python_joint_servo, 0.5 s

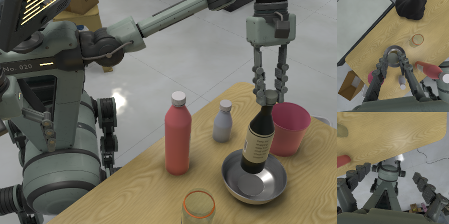R joints 135 15 -102 81 -48 98 -115, 482 11 1053, 0 0 -100, 0 -100 0, 116. L joints 11 110 20 89 110 -97 6, 462 526 1083, 41 0 -91, 0 -100 0, 27. Torso joints 242. Camera 968 192 1573, -71 16 -69, 22 97 0
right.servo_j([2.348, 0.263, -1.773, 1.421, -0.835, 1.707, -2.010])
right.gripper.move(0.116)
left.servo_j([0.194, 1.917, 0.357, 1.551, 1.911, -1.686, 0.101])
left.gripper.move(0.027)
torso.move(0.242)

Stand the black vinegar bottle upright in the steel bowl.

right.servo_j([2.349, 0.264, -1.773, 1.423, -0.835, 1.707, -2.009])
left.servo_j([0.198, 1.908, 0.349, 1.536, 1.895, -1.688, 0.080])
left.gripper.move(0.018)
